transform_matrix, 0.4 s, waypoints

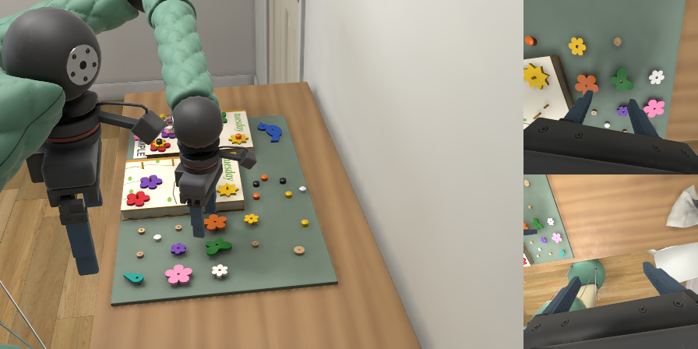R 494 -475 342, 0 0 -100, 0 -100 0, 110. L 642 -133 67, 0 0 -100, -40 -92 0, 62. Camera 594 -1038 775, 14 82 -56, 98 -18 -1
right matrix: 1.000 0.000 -0.002 0.494 0.000 -1.000 0.001 -0.475 -0.002 -0.001 -1.000 0.342; gripper: 0.110
left matrix: 0.918 -0.397 -0.003 0.642 -0.397 -0.918 0.004 -0.133 -0.005 -0.002 -1.000 0.067; gripper: 0.062

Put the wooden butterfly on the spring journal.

right matrix: 1.000 0.000 -0.002 0.494 0.000 -1.000 0.002 -0.475 -0.002 -0.002 -1.000 0.342
left matrix: 0.895 -0.447 -0.003 0.658 -0.447 -0.895 -0.004 -0.161 -0.001 0.005 -1.000 0.037; gripper: 0.061
